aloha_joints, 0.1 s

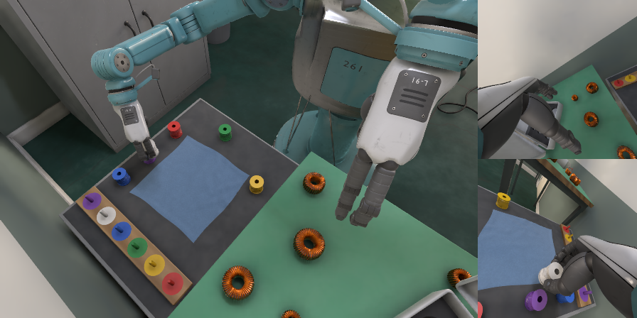R joints 7 54 28 101 81 -78 -41, 468 -476 707, -1 0 -100, 82 58 0, 29, tips 15 21 124, 22 65 125, 5 66 125. L joints 120 1 -58 84 58 -115 68, 567 -25 1040, 0 0 -100, -100 0 0, 96, tips 15 12 123, 21 -106 124, 4 -106 125. Torso joints 115. Base. Camera 775 -92 1358, -47 -20 -86, -35 93 -2
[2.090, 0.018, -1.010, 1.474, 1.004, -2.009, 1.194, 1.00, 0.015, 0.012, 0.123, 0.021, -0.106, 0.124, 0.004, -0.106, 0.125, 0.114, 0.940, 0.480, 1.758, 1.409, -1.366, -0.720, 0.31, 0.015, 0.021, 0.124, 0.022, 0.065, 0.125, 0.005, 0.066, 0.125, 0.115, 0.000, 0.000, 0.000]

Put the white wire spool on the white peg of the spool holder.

[2.089, 0.018, -1.010, 1.473, 1.004, -2.009, 1.194, 1.00, 0.015, 0.012, 0.123, 0.021, -0.106, 0.124, 0.004, -0.106, 0.125, 0.344, 0.978, 0.269, 1.604, 1.342, -1.288, -0.625, 0.15, 0.017, 0.041, 0.119, 0.021, 0.052, 0.121, 0.005, 0.059, 0.122, 0.115, 0.000, 0.000, 0.000]
